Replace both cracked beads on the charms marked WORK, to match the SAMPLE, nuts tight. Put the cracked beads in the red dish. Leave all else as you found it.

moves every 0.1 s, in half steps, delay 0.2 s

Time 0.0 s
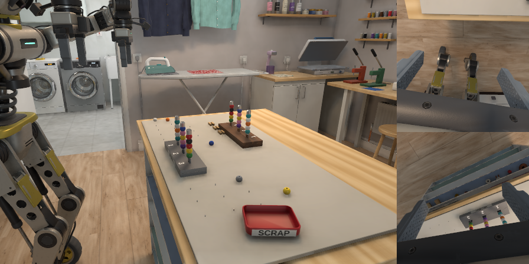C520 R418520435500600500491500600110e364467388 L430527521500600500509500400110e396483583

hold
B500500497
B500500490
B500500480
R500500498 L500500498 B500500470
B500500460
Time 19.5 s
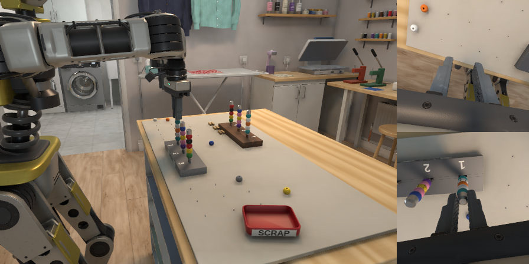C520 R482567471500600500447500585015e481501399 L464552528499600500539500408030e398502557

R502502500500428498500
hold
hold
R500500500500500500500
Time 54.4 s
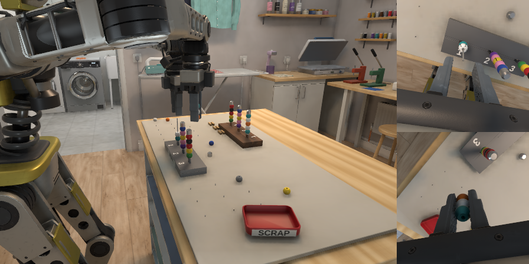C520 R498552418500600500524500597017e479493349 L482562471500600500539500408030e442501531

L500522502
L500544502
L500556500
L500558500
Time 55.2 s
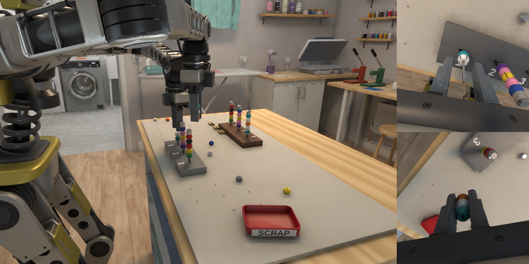C520 R498552418500600500524500597017e479493349 L482577471500600500539500408030e443508531

L500514500
hold
hold
L500500500500500500470
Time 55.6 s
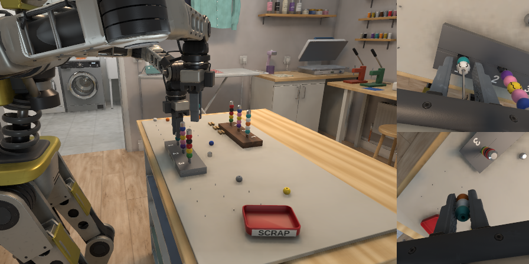C520 R498552418500600500524500597017e479493349 L482582471500600500539500408030e443511530

hold
hold
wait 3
L500486500
L500470500
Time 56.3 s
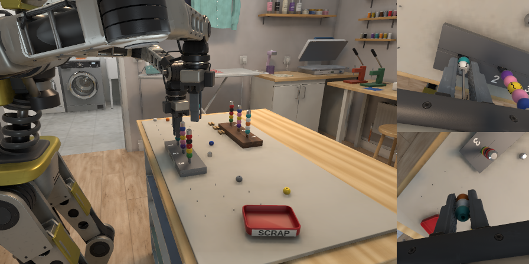C520 R498552418500600500524500597017e479493349 L482582471500600500539500408018e443511530

L500454500
L500448500
L500444500
L500442500
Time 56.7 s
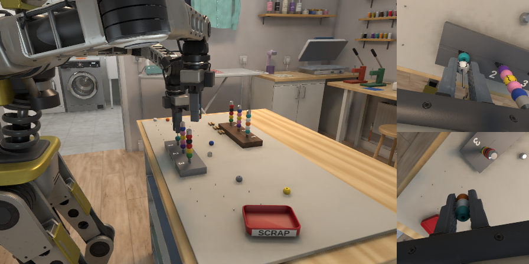C520 R498552418500600500524500597017e479493349 L482577471500600500539500408018e443508531

L500440500
L500440500
L500446500
L500456500
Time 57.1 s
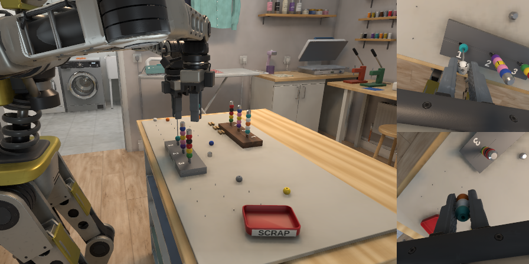C520 R498552418500600500524500597017e479493349 L482564471500600500539500408018e442503531

L500474500
hold
hold
hold
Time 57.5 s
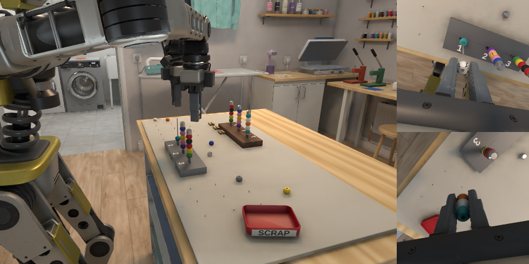C520 R498552418500600500524500597017e479493349 L482555471500600500539500408018e442498531

B500500497
B500500489
B500500477
L501500498 B500500465
R500500498 B500500454
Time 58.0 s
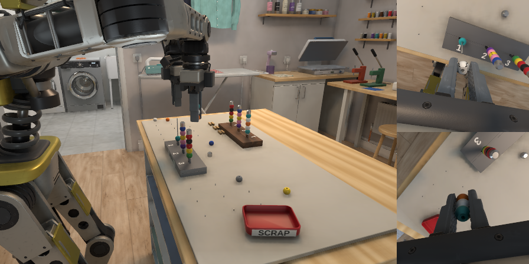C520 R498552417500600500525500597017e478493348 L482555470500600500538500408018e443498531

B500500445
R500500498 B500500437
B500500430
L500500498 B500500425
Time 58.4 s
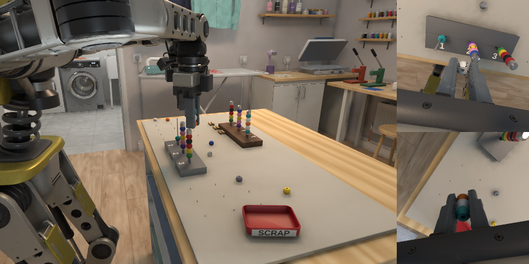C520 R496552402500600500537500593017e467493337 L487555457500600500526500403018e456498522

B500500422
B500500421
B500500423
B500500426
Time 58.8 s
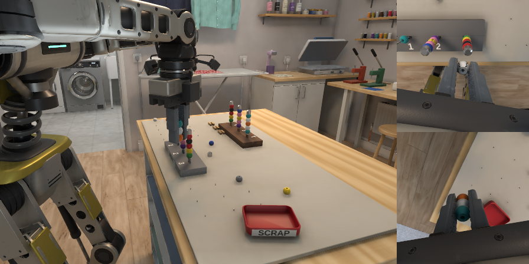C520 R488552379500600500557500582017e445493321 L491555434500600500504500400018e475498504

B500500431
B500500438
B500500446
B500500456
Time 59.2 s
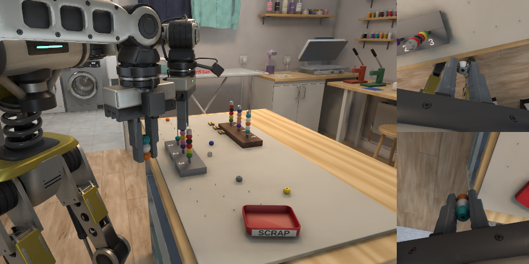C520 R475552357500600500574500568017e420493310 L490555410500600500482500402018e490498482

L500500502 B500500467
B500500479
R500500502 B500500491
R502500501 L502500501
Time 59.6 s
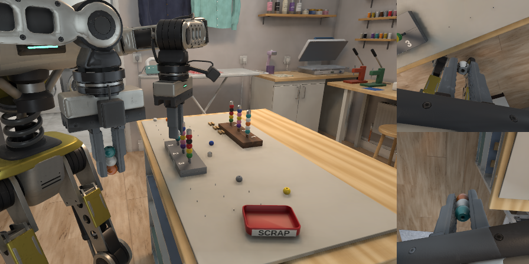C520 R464552346500600500582500557017e404493307 L487555396500600500469500405018e497498467

hold
hold
hold
L518510489499496496500
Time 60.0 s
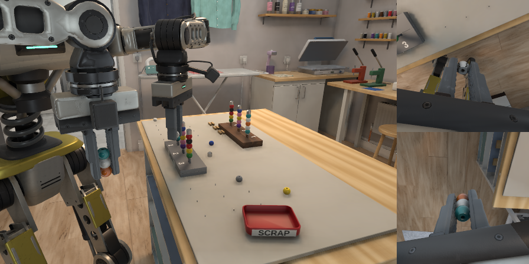C520 R463552345500600500583500556017e402493307 L486555395500600500467500406018e498498466

L538522480500492492500
L558532469501488489500
L571538462501484485500
L576542458498482484500
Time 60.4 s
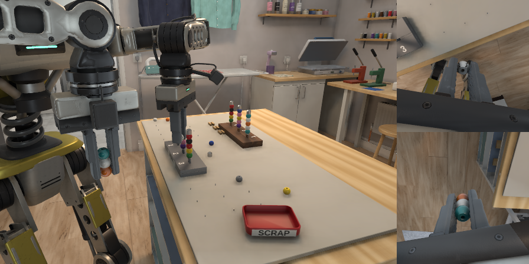C520 R463552345500600500583500556017e402493307 L490557393503600500470501405018e498499464

L580542458498482482500
L580544458498484482500
L580542458496484483500
L580542456496484483500
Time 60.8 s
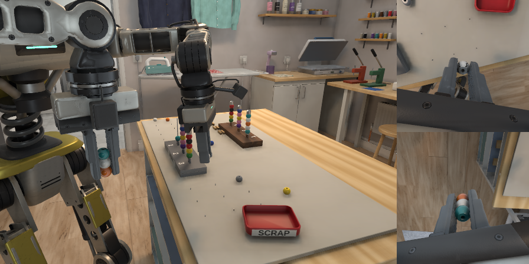C520 R463552345500600500583500556017e402493307 L506566384513599501482503402018e497503455

L580542456496482483500
L572546459496484483500
L564546468496486483500
L542542479497488486500
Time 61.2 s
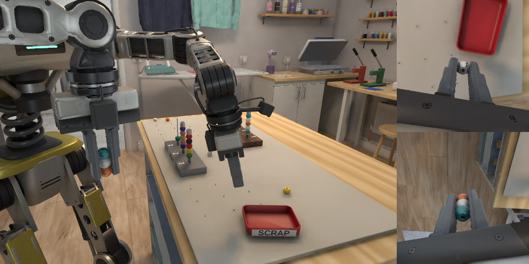C520 R463552345500600500583500556017e402493307 L523575375524597502495503400018e493509443

L520534489496492491500
L505520497497496495500
L501506498
hold
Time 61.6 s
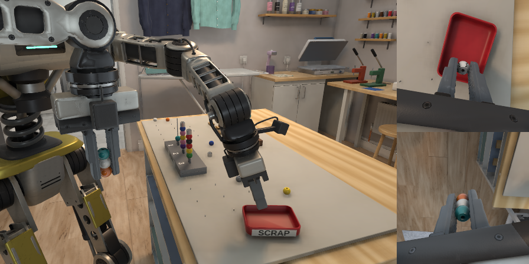C520 R463552345500600500583500556017e402493307 L533584370533594502504501400018e489515435

hold
L500514500
L500528502
L500534502
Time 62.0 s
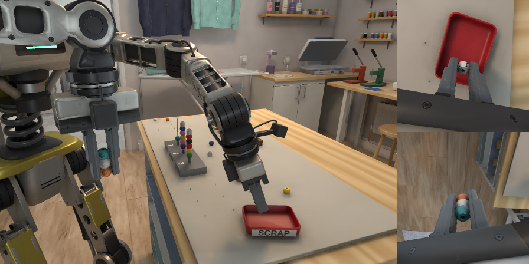C520 R463552345500600500583500556017e402493307 L533585370534594501505500400018e489515435

L500530500
L500524498
L500520498500500500510
hold
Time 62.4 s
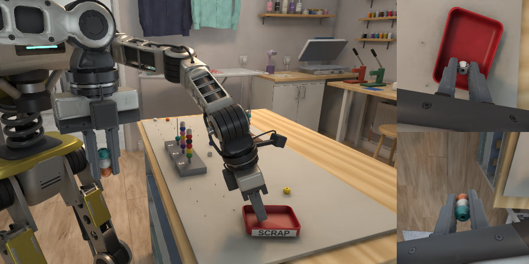C520 R463552345500600500583500556017e402493307 L533591370534594501505500400018e488519433

L500504502
hold
hold
hold
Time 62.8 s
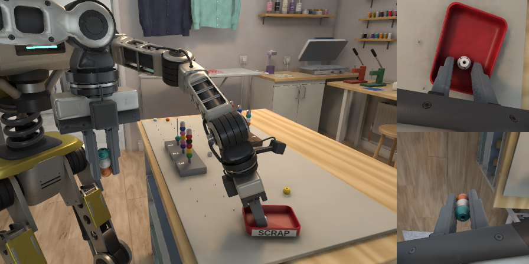C520 R463552345500600500583500556017e402493307 L533594370534594501505500400028e487521433

L500478500500500500503
L499456504500500502500
L497444528499500506500
L493450555499500513500
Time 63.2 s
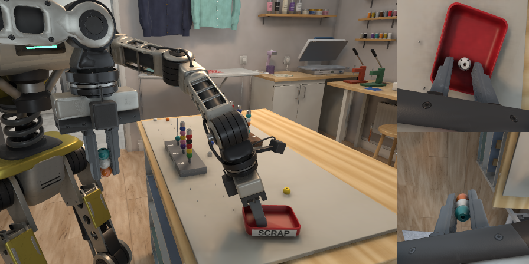C520 R463552345500600500583500556017e402493307 L533592370534594502505500400031e487520433

L493462580500500516500
L492474593500500516500
L491480599500500516500
L490480599500500516500
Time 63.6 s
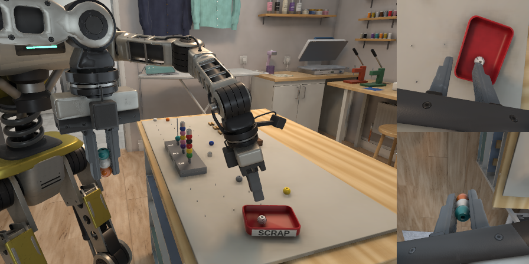C520 R463552345500600500583500556017e402493307 L532582381527596501505500400031e494512446

L490480599500500516500
L490480599499500515500
L490478599499500515500
L490480599500500516500
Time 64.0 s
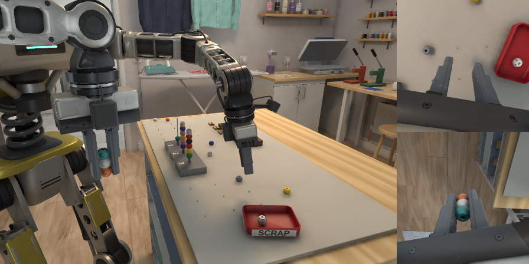C520 R463552345500600500583500556017e402493307 L530577401516599500504500400031e498509468

L490480593502500516500
L492482586501500514500
L494486565500500510500e484488553
L495492547500498508500
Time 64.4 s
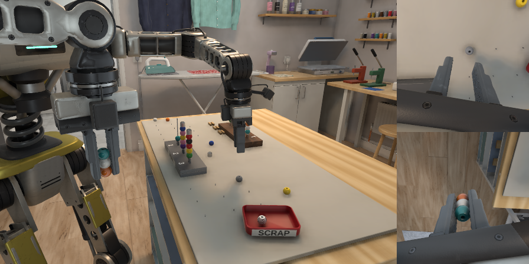C520 R463552345500600500583500556017e402493307 L527573422505600500504500400031e496507488

L497496521
hold
L500500500
hold
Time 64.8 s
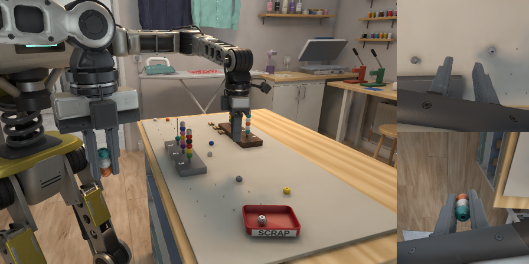C520 R463552345500600500583500556017e402492307 L526571433500600500505500400031e493505496

B500500501
B500500506
B500500516
B500500527
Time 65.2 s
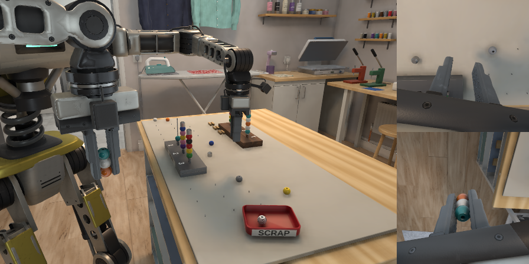C520 R463552345500600500583500556017e402492307 L526571433500600500505500400031e493506496

R500500502 L500500502 B500500538
B500500549
R502500501 L499500502 B500500558
B500500565
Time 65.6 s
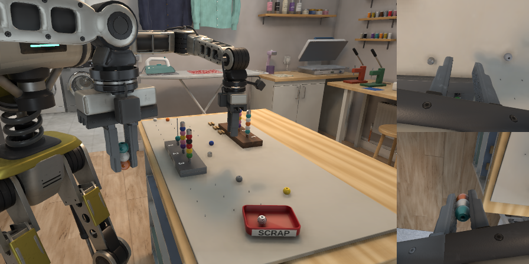C520 R470552352500600500578500563017e411492308 L525571446500600500514500401031e488505504

R500500502 L500500502 B500500571
B500500576
B500500578
B500500579
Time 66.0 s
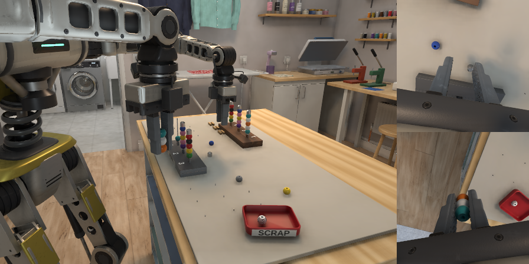C520 R484552371500600500563500577017e433492315 L518571474500600500534500406031e471505522

B500500579
B500500577
B500500573
B500500567
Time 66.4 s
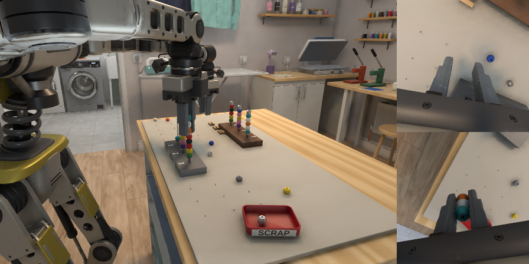C520 R494552396500600500543501590017e458492330 L504571504500600500555500416031e446505539

B500500560
B500500552
B500500542
B500500531
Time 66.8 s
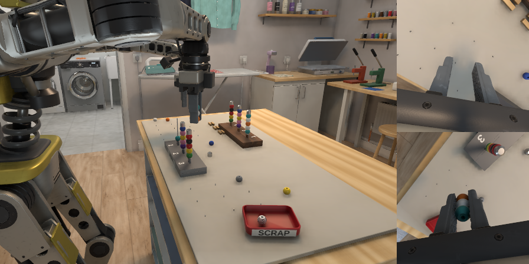C520 R498552417500600499525501597017e476492347 L487571525500600500570500429031e422505549

R500500498 L501500498 B500500520
B500500509
R501500498 L501500498
R501500498
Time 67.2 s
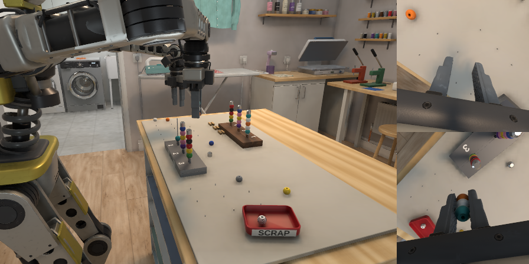C520 R498552427500600500517501599017e484492356 L478571533500600500576500435031e410506552

hold
hold
L481506515
L461514532
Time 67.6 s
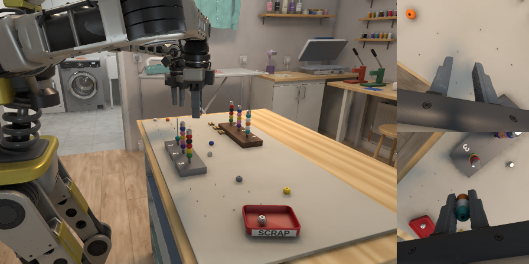C520 R499552426500600500517500599017e484492356 L478571533500600500576500435031e410506552

L440520550
L429524561
L423526564
L423528564
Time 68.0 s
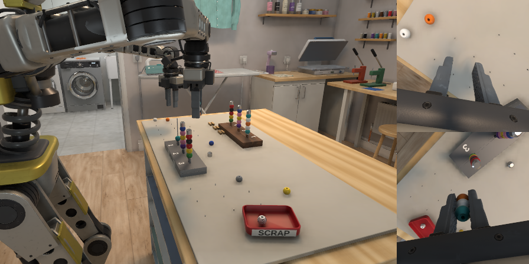C520 R499552426500600500517500599017e484493356 L469574540500600500576500435031e402506555

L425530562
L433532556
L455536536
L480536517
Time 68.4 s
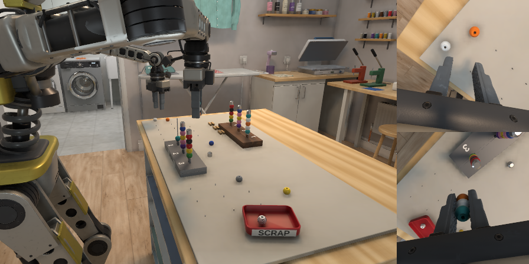C520 R499552426500600500517500599017e484493356 L453580554500600500576500435031e385508558

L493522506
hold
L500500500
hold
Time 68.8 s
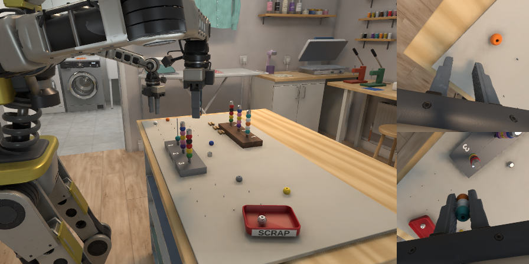C520 R499552426500600500517500599017e484492356 L448586558500600500576500435031e380509558

L501500498500498500500
L505496486500482500500
L505492472500464500500
L508490457500446500500
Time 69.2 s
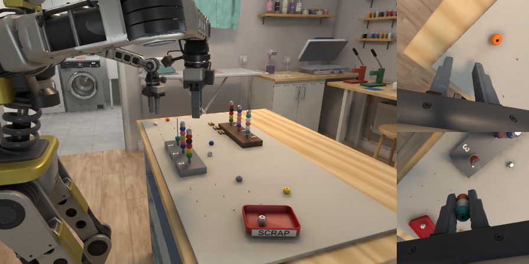C520 R499552426500600500517500599017e484492356 L448586557500600500577500436031e380509558

L509488446500434500500
L508494449500430500500
L506502459500434500500e515496501
L504510476500448500500
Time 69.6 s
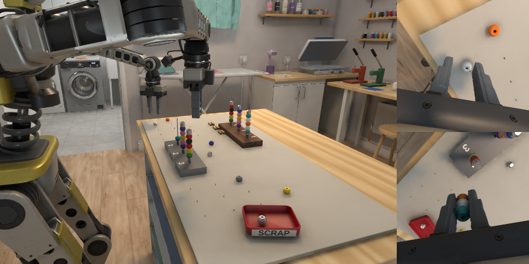C520 R499552426500600500517500599017e484492356 L450584548500600500596500473031e381509558

L503514489500464500500
L499512496500482500500
hold
hold
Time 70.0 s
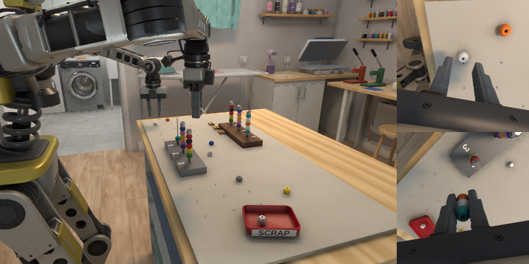C520 R499552426500600500517500599017e484492356 L451586543500600500600500507031e384509558

hold
L502516500
L501530498
L500536498
L500532498
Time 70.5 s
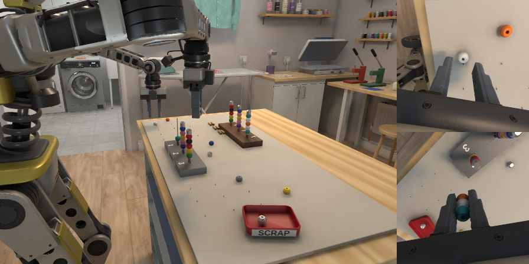C520 R499552426500600500517500599017e484492356 L451587543500600500600500507031e384509558

L500526498
L500520500
L500512500
hold
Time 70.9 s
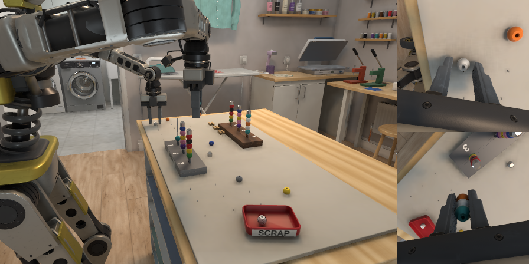C520 R499552426500600500517500599017e484492356 L451594542500600500600500507031e386511558

hold
L500500500500500500470
hold
hold
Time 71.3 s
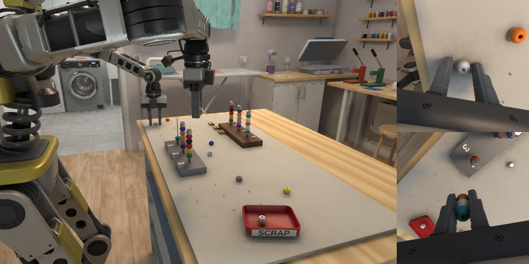C520 R499552426500600500517500599017e484492356 L451596542500600500600500507031e387512558

hold
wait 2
L500476502
L501454498500502500500
L508438484500516500500
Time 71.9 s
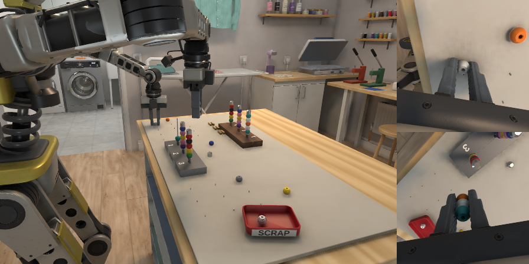C520 R499552426500600500517500599017e484492356 L451595542500600500600500507018e387512558

L514438464498530500500
L524446440498540500500
L534460422500542500500e554488495
L540466412500542500500
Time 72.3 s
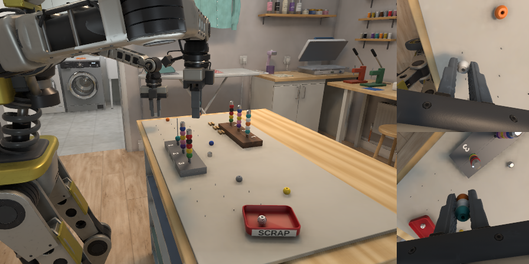C520 R499552426500600500517500599017e484492356 L453582537500600499600500492018e386509558

L538468410500542500500
L538468410500542500500
L538468410500542500500
L538468410500542500500
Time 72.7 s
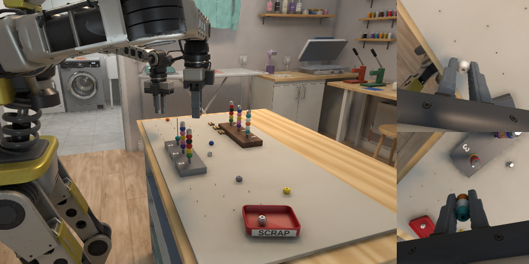C520 R499552426500600500517500599017e484493356 L461575519500600500592500462018e398507556

L538468410500542500500
L538466412498542500500
L538466412498544500500e575478453
L538468410500544500500e572478449
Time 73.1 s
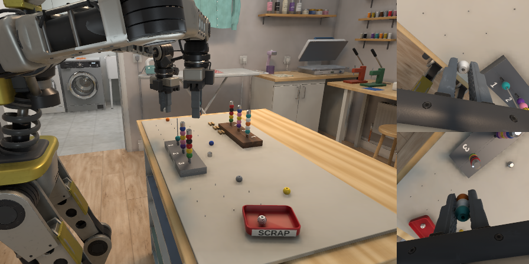C520 R499552426500600500517500599017e484493356 L469568499500600500576500435018e415506550

L538468410500542498500
L537472415500540498500
L533480424500540500500
L522500447500534500500
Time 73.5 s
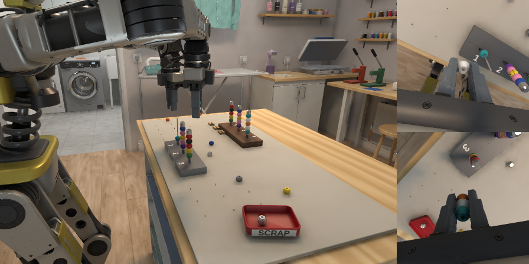C520 R499552426500600500517500599017e484492356 L478561480500600500551500414018e431502539

L512520472498526500500
L504520491498514499500
hold
hold
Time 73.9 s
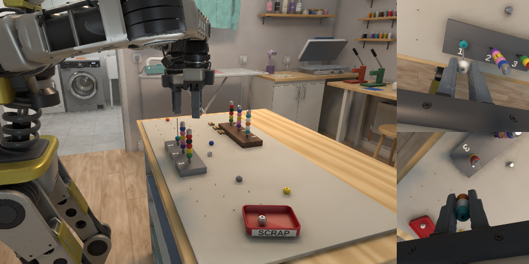C520 R499552426500600500517500599017e484492356 L482562471499600500530500405018e440502529

hold
L500504502
L500508502502500501500
L500510500
L500512498
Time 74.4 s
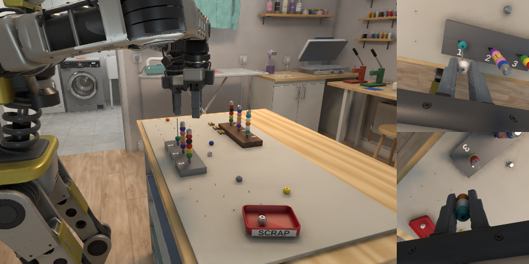C520 R499552426500600500517500599017e484492356 L482562471500600499530499405018e440503530

L498512500
L498512500
L500512500
L500512500
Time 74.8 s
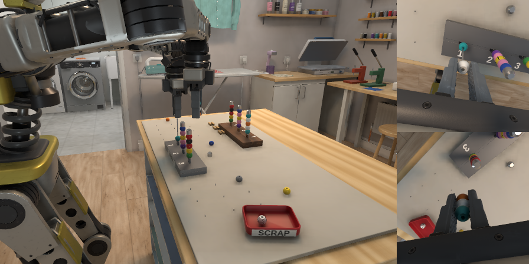C520 R499552426500600500517500599017e484492356 L482565471500600500530500405018e440504529

L500512500
L500510500
hold
hold
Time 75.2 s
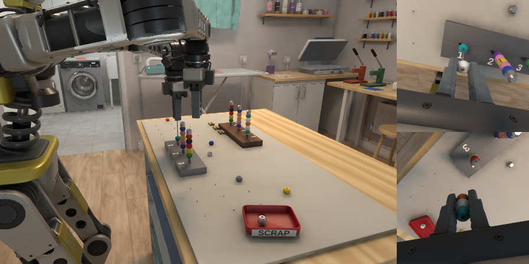C520 R499552426500600500517500599017e484492356 L482567471500600500530500405018e440505529

hold
L500514500
L500530500
L500538500
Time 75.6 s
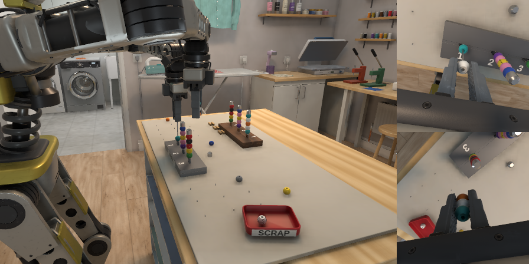C520 R499552426500600500517500599017e484492356 L482568471500600500530500405018e440505529

L500538500
L500538500
L500536500
L500528500
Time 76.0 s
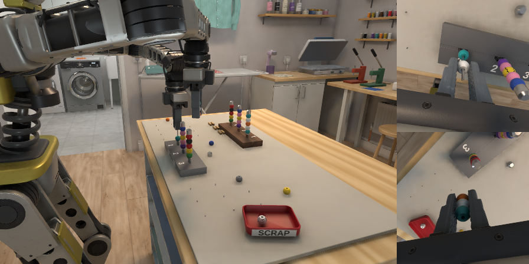C520 R499552426500600500517500599017e484492356 L482576471499600500530501405018e440509528

L500520500500500500513
L500512500
hold
hold
